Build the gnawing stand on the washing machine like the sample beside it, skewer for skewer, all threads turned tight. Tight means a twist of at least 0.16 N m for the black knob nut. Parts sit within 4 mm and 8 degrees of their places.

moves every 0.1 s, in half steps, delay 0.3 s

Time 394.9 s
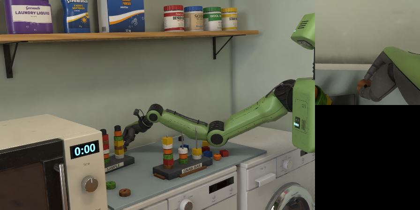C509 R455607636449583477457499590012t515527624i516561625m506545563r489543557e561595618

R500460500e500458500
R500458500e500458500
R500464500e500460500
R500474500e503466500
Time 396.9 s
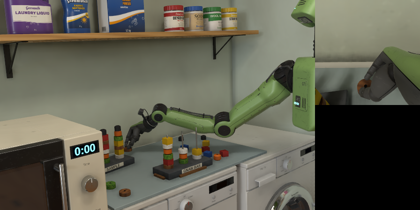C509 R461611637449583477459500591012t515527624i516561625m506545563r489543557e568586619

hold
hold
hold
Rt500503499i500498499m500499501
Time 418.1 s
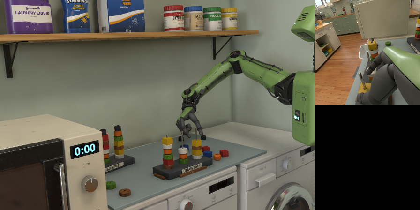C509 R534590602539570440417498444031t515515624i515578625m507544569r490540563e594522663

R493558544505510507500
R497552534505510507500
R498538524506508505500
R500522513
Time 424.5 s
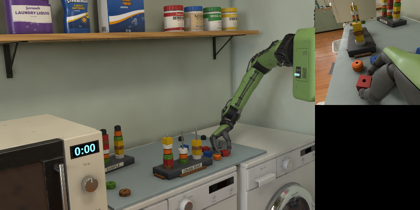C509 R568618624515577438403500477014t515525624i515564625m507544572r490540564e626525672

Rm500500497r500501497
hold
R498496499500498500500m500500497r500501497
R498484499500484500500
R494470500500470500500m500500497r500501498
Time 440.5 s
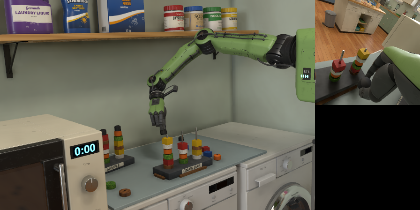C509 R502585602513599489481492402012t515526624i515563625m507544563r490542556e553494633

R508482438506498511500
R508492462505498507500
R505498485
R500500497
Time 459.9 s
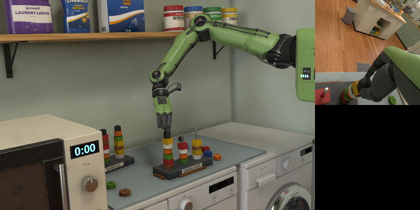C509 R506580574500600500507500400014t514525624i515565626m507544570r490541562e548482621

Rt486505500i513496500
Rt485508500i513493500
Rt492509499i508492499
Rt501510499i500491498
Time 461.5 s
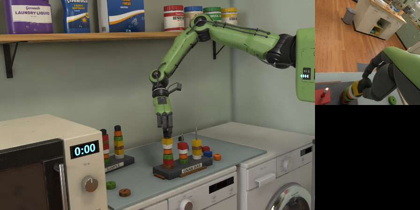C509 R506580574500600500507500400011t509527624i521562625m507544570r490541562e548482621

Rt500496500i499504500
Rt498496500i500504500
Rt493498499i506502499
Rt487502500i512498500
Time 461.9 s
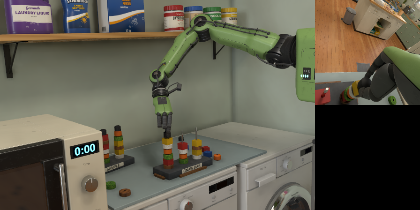C509 R506580574500600500507500400014t516526624i516565626m507544570r490541562e548482621

Rt485506500i515494500
Rt489508500i511492500
Rt497509499i503491499
Rt505511499i496489498
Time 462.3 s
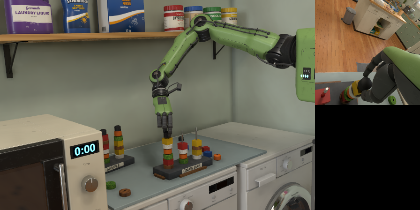C509 R506580574500600500507500400017t506524624i524567625m507544570r490541562e548482621

Rt509512499i493488497
Rt510508500i494492498
Rt510507499i494493497
Rt510507499i494493497
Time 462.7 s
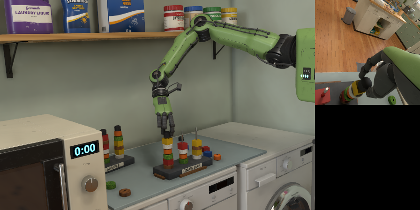C509 R506580574500600500507500400003t500532624i530557625m507544570r490541562e548482621

Rt511508498i494493496
Rt512508498i494493496
Rt512509497i493492496
Rt512510497i494491497
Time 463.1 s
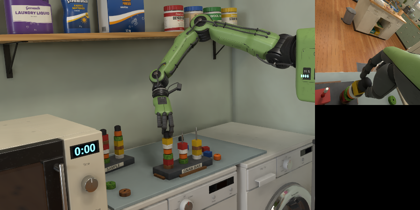C509 R506580574500600500507500400006t503530624i527559626m507544570r490541562e548482621

Rt511511497i495490497
hold
Rt503500500i497501500
Rt501496499i498504499
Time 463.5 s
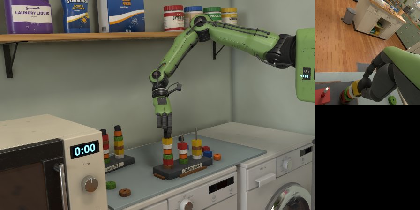C509 R506580574500600500507500400012t511527624i519563625m507544570r490541562e548482621

Ri499505499
Rt497497500i504503500
Rt490501500i510499500
Rt485505500i514495500
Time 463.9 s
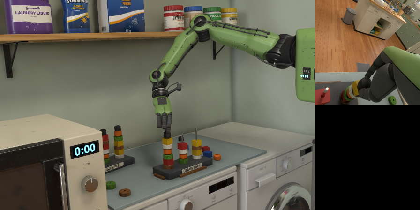C509 R506580574500600500507500400016t515524624i515566625m507544570r490541562e548482621

Rt486508500i513492500
Rt493508500i506492500
Rt502510500i498490499
Rt509512499i494488497
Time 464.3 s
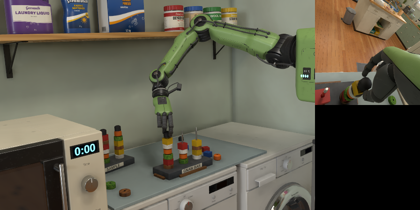C509 R506580574500600500507500400014t503525624i527565625m507544570r490541562e548482621

Rt511508499i494491497
hold
Rt510507499i494493497
Rt511507499i494493497
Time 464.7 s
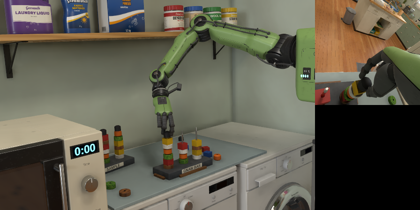C509 R506580574500600500507500400003t500533624i529557625m507544570r490541562e548482621

Rt511507498i493493496
Rt512508497i493492496
Rt512509497i494492496
Rt511510497i495491497
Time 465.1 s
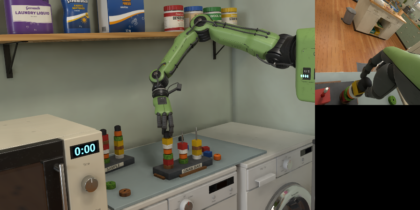C509 R506580574500600500507500400007t503530624i526559625m507544570r490541562e548482621

Rt510512497i496490497
Rt505500500i496500500
Rt503498500i498502500
Rt502496500i500504500
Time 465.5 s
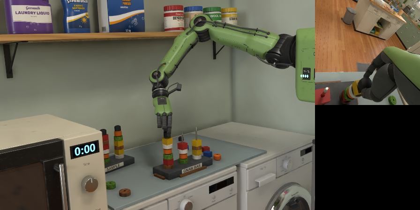C509 R506580574500600500507500400011t510527624i519563625m507544570r490541562e548482621

Rt499497500i502503500
Rt493499500i508501500
Rt487503500i513497500
Rt485507500i514493500
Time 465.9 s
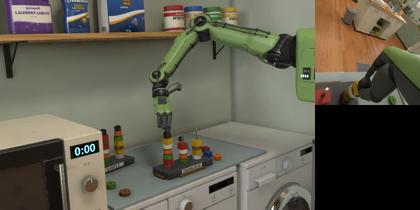C509 R506580574500600500507500400017t515524624i515567625m507544570r490541562e548482621

Rt490508499i509492499
Rt498510499i501491498
Rt506511499i495489497
Rt509511499i493489497
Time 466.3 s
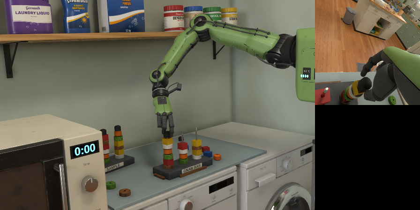C509 R506580574500600500507500400012t501527624i530563626m507544570r490541562e548482621

Rt510508500i495492498
Rt510507500i495493498
Rt511507499i494493497
Rt512507498
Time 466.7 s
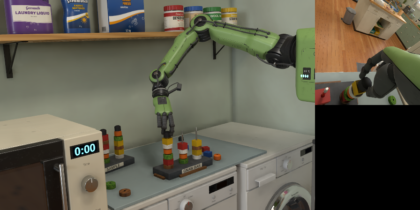C509 R506580574500600500507500400003t500532624i529557625m507544570r490541562e548482621

Rt512508497i493493496
Rt512509497i493492496
Rt512510497i494491496
Rt511511497i496490497
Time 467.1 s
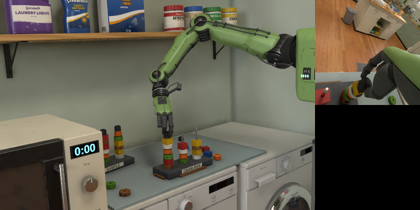C509 R506580574500600500507500400008t504529624i525560626m507544570r490541562e548482621

Rt509512497i498489497
Rt503499500i497501500
Rt502496500i499504500
Rt500496500
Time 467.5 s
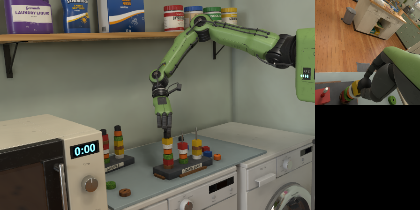C509 R506580574500600500507500400012t513526624i517563625m507544570r490541562e548482621

Rt496498500i505502500
Rt489502500i511499500
Rt485506500i514495500
Rt487508500i512493500
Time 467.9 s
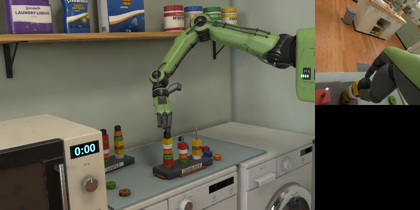C509 R506580574500600500507500400018t515523624i516567625m507544570r490541562e548482621

Rt495509500i504492499
Rt504510499i497490498
Rt509512499i493488497
Rt511508499
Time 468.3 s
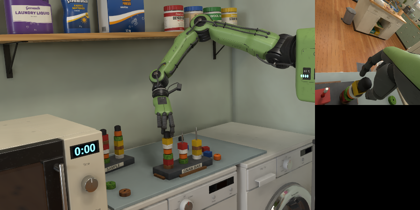C509 R506580574500600500507500400010t499528624i531562626m507544570r490541562e548482621

Ri495492497
Rt511507499i495493497
Ri494493496
Rt512508498i494493496
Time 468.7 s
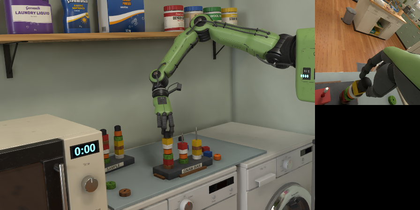C509 R506580574500600500507500400004t501532624i529558625m507544570r490541562e548482621

Rt512509497i493492496
Rt513509497i494491497
Rt512510497i494490497
hold
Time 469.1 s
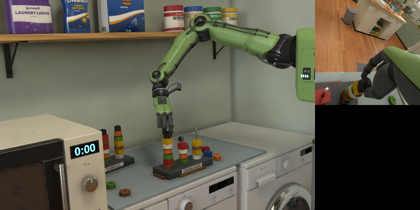C509 R506580574500600500507500400009t505529624i524561625m507544570r490541562e548482621

Rt505500500i497500500
Rt503497500i499503500
Rt501496499i499504499
Rt498498499i503503499
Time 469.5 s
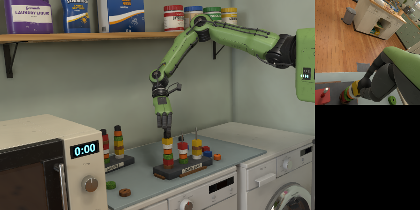C509 R506580574500600500507500400013t513526624i516564626m507544570r490541562e548482621

Rt491500500i508500500
Rt486504500i513496500
Rt485507500i513493500
Rt492509500i508492500
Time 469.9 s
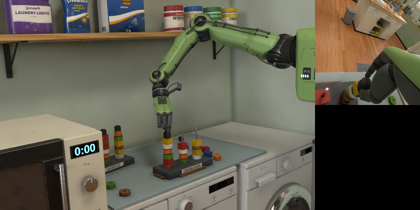C509 R506580574500600500507500400018t514523624i517568625m507544570r490541562e548482621

Rt500510500i500491499
Rt508512499i495489497
Rt509511499i493489497
Rt510507499i494492497
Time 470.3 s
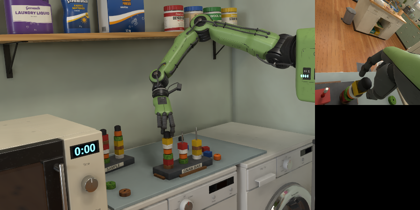C509 R506580574500600500507500400007t498530624i531560625m507544570r490541562e548482621

R501500498t510506499
Rt511506499i494493497
Rt512507498
Rt513508498i494493497
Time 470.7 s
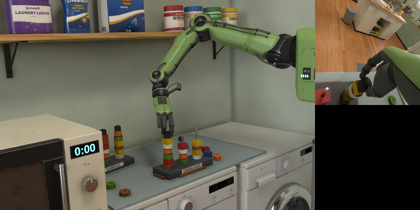C509 R506580574500600500507500400004t501532624i528558625m507544570r490541562e548482621

Rt513510497i494492496
Rt512511497i494491496
Rt510512497i495490496
Rt508512497
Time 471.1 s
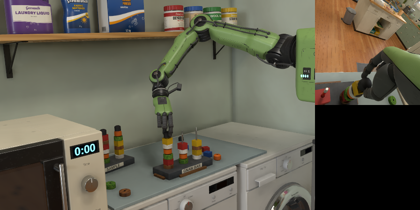C509 R506580574500600500507500400010t507528624i523561626m507544570r490541562e548482621

Rt503499500i497502500
Rt501496500i499504500
Rt500496500i501504500
Rt494498500i506502500
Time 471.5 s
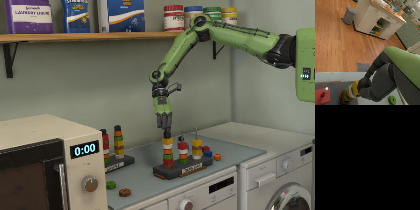C509 R506580574500600500507500400012t514526624i516564625m507544570r490541562e548482621

Rt488502500i512498500
Rt485507500i514494500
Rt489509499i510492499
R500500500t497509499i503491499
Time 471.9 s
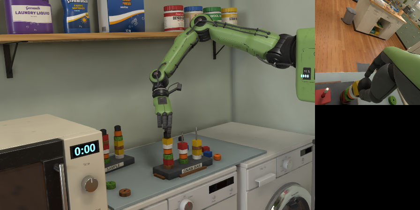C509 R506580574500600500507500400018t511523624i519568625m507544570r490541562e548482621

Rt505510499i496490498
Rt509511499i494489497
Rt510508500
Rt510507500i495493498
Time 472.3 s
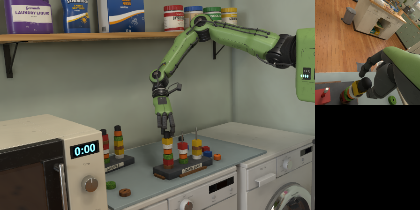C509 R506580574500600500507500400005t499531624i531558625m507544570r490541562e548482621

Rt511507499i494493497
Rt511507498i493493497
Rt512508498i494493497
Rt512509497i494492496
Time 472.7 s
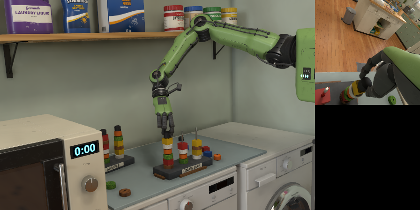C509 R506580574500600500507500400005t502531624i528558625m507544570r490541562e548482621

Rt512510497i494491496
Rt511511497i495491497
Ri496490497
Rt503500500i497501500
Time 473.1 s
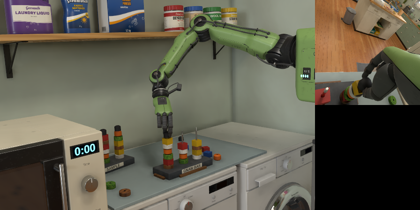C509 R506580574500600500507500400010t507528624i523561625m507544570r490541562e548482621

Rt501497500i498504500
Rt501496499i500504499
Rt497497499i504503499
Rt490500500i510499500
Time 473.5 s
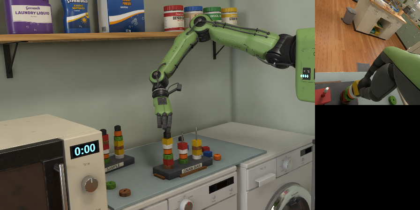C509 R506580574500600500507500400014t514526625i515565626m507544570r490541562e548482621

Rt485505500i514495500
Rt486508500i513493500
Rt493509500i506492500
Rt502510500i498491499
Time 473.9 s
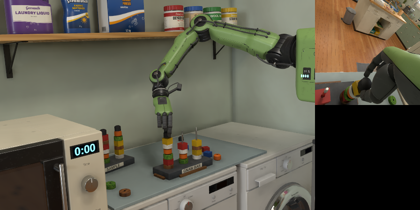C509 R506580574500600500507500400018t509523624i522567625m507544570r490541562e548482621

Rt508511499i493488497
Rt511508499
hold
Rt511507499i495493497
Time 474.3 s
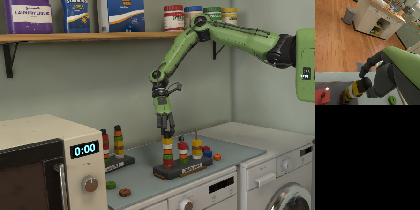C509 R506580574500600500507500400005t499532624i531558625m507544570r490541562e548482621

Rt511507499i494493497
Rt511507498i493493497
Rt512508498i493492497
Rt512509497i494492496
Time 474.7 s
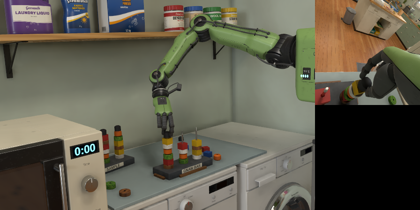C509 R506580574500600500507500400005t502531624i528558625m507544570r490541562e548482621

Rt512511497i495491496
Ri496490497
Rt505500500i496500500
Rt503498500i498502500
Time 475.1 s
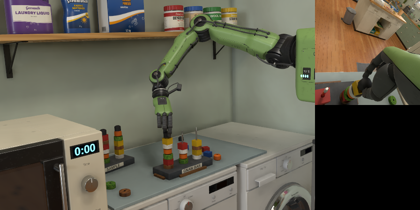C509 R506580574500600500507500400011t509527624i520562625m507544570r490541562e548482621

Rt502495499i499504499
Rt499497499i502503499
Rt493499500i508501500
Rt487504500i513497500
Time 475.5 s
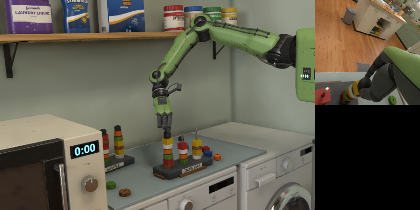C509 R506580574500600500507500400015t514525624i515566626m507544570r490541562e548482621

Rt485507500i514493500
Rt490508500i509492500
Rt498509500i501491499
Rt506511500i495489498
